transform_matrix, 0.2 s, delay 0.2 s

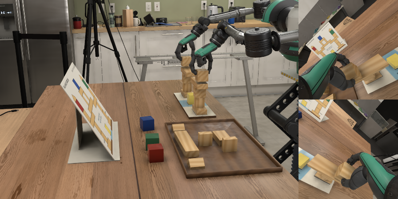R 453 -500 218, 0 2 -100, 100 -1 0, 46, tips 15 16 125, 24 76 126, 7 77 126, -10 43 56, -22 42 51. L 454 -131 218, 0 0 -100, -100 1 0, 46, tips 15 -16 124, 24 -77 125, 6 -77 125, -10 -43 56, -22 -42 51. Base. Camera 872 1543 580, -10 -96 -28, -99 11 -2
right matrix: 0.014 1.000 -0.003 0.453 1.000 -0.014 0.015 -0.500 0.015 -0.003 -1.000 0.218; gripper: 0.046; thumb: 0.015 0.016 0.125; index: 0.024 0.076 0.126; middle: 0.007 0.077 0.126; ring: -0.010 0.043 0.056; little: -0.022 0.042 0.051
left matrix: -0.005 -1.000 0.002 0.454 -1.000 0.005 -0.002 -0.131 0.002 -0.002 -1.000 0.218; gripper: 0.046; thumb: 0.015 -0.016 0.124; index: 0.024 -0.077 0.125; middle: 0.006 -0.077 0.125; ring: -0.010 -0.043 0.056; little: -0.022 -0.042 0.051
base: 0.000 0.000 0.000

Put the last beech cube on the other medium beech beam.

right matrix: 0.023 1.000 0.001 0.452 0.999 -0.023 0.027 -0.499 0.027 0.001 -1.000 0.209; gripper: 0.032; thumb: 0.015 0.020 0.125; index: 0.024 0.074 0.126; middle: 0.007 0.075 0.126; ring: -0.010 0.044 0.055; little: -0.021 0.041 0.052
left matrix: -0.014 -1.000 0.009 0.454 -1.000 0.014 0.002 -0.131 -0.002 -0.009 -1.000 0.209; gripper: 0.032; thumb: 0.014 -0.020 0.124; index: 0.024 -0.075 0.125; middle: 0.006 -0.075 0.125
